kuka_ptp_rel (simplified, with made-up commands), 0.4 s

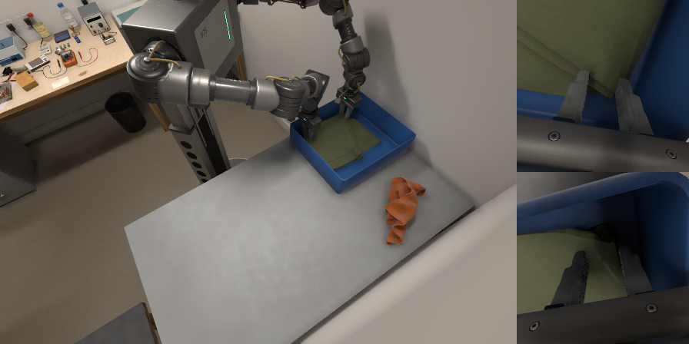R joints 72 -19 -115 62 -65 -6 122, 435 96 63, 0 0 -100, -78 62 0, 34. L joints 85 19 -136 72 -43 8 -160, 570 264 63, 0 0 -100, -78 63 0, 30. Torso joints 864. Camera 579 -685 996, -26 47 -85, 93 35 -9

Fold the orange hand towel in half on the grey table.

R: PTP_REL {A1 0.45, A2 0.15, A3 0.42, A4 0.68, A5 -0.45, A6 0.00, A7 0.41}
R: GRIP(39.8)
L: PTP_REL {A1 0.57, A2 0.30, A3 0.12, A4 0.95, A5 -0.30, A6 -0.21, A7 0.28}
L: GRIP(40.5)
